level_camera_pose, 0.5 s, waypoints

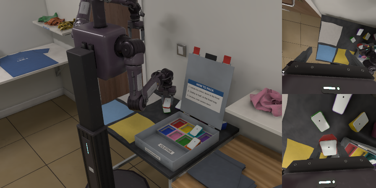R 115 1019 1742, 1 100 0, 95 0 -32, 49. L -74 659 2063, 0 100 0, 73 0 -68, 110. Base. Camera 1137, -3 48 88, 100 6 0
R529755686501600500595500468049 L482665766500600500573500432110 B500500500

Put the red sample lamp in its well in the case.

R537755666500600500577500436046
